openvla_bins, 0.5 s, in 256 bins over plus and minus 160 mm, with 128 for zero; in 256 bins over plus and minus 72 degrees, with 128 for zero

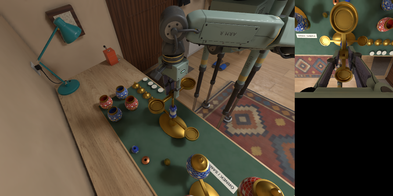R 99 -26 522, 14 65 75, -60 -54 58, 24. Base. Camera 664, -14 -65 -75

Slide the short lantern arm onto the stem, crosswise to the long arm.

131 140 141 128 128 128 32 128 128 128
